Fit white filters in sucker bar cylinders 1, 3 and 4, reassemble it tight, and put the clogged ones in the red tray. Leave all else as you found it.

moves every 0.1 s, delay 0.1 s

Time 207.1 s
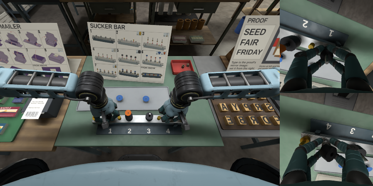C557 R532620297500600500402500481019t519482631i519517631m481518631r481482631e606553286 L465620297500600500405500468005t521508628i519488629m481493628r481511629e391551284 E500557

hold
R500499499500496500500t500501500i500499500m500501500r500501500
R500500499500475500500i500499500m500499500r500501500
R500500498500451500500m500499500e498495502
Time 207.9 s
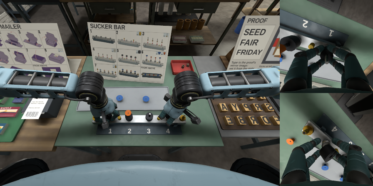C557 R532620297500600499434500425025t519480631i519521631m481521631r481479631e606552286 L465620297500600500405500468005t521508628i519488629m481493628r481512629e391551284 E500557

R500500498500423501500t500504500i500495500m500495500r500504500
R500499498501431500500i500496500m500496500r500504500
R500499498501473500500r500504500 Li499515493m499509495r499487494
R500499499501521500500t500503499i500496499m500496499r500503499e501500500 Li499515493m499509495r499487494
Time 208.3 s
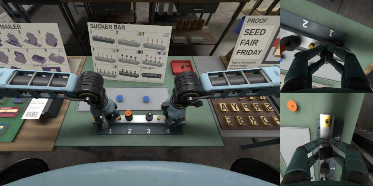C557 R532620297500600499516499401012t519486631i519515631m481515631r481484631e606550287 L465621297500600500405500468005t521508628i519488629m481493628r481512629e391551285 E500557

R501500499500556500500t500501500i500499500m500499500r500502500 Li499515493m499509495r499487494
R501500498500571500500 Li499515493m499509495r499487494
R500500498500576500500t500499500 Li499515493m499509495r499487494
R500499498500577500500e499504500 Li499515493m499509495r499487494
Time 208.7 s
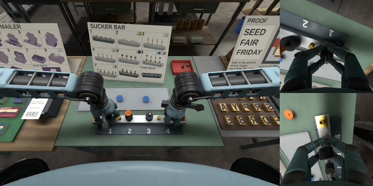C557 R532620297500600500476500403009t519488631i519512631m481513631r481487630e606551286 L465620297500600500405500468005t521508628i519488629m481493628r481512629e391551284 E500557

R500499499500577500500 Li499515493m499509495r499487494
R500500498500573500500 Li499515493m499509495r499487494
R500500498500552500500 Li499515493m499509495r499487494
R500500498500528500500 Li499515493m499509495r499487494
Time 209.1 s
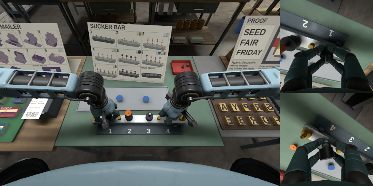C557 R532620297500600500406500466010t519487631i519513631m481513631r481487631e606553286 L465620297500600500405500468005t521508628i519488629m481493628r481512629e391551284 E500557

Li499515493m499509495r499487494
Li499515493m499509495r498487494
Li498515493m499509495r498487494
Li498515493m498509495r498487494
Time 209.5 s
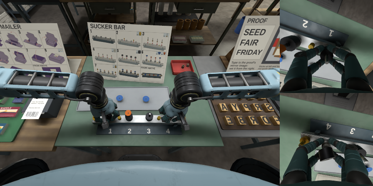C557 R532620297500600499402500481010t519487631i519513631m481513631r481487631e606554286 L465620297500600500405500468005t521508628i519488629m481493628r481512629e391551284 E500557

Li498515493m498509495r498487494
Rt500490500i500510500m500510500r500491500 Li498515493m498509495r498487494
R500498499 Li498515493m498509495r498487494
Rt500492500m500508500 Li498515493m498509495r498487494
Li498515493m498509495r498487494
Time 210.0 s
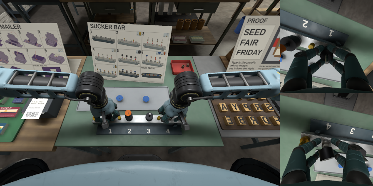C557 R531620297500600499402500480025t519479631i519520631m481520631r481480631e606554286 L465620297500600500405500468005t521508628i519488629m481493628r481512629e391551284 E500557

Li498515493m498509495r498487494
R501499498 Li498515493m498509495r498487494
R501499498501489500500t500502499i500496499m500496499r500503499 Li498515493m498509495r498487494
R500499498501466500500t500506499i500491498m500491498r500508498e500495501 Li498515493m498509495r498487494
R500500498500443500500t500502500i500498500m500497500r500502500 Li498515493m498509495r498487494
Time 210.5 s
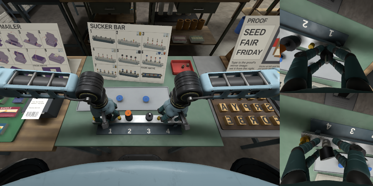C557 R532620297500600500402500478028t519478631i519522631m481522631r481478631e607553286 L465620297500600500405500468005t521508628i519488629m481493628r481512629e391551284 E500557

R500500498500430500500t500499501i500502501m500502501r500498501 Li498515493m498509495r498487494
R500500498500425500500t500503501i500498501m500497501r500502501 Li498515493m498509495r498487494
R500499498500424500500r500503501e498495502 Li498515493m498509495r498487494
R500499498500423500500t500505500 Li498515493m498509495r498487494
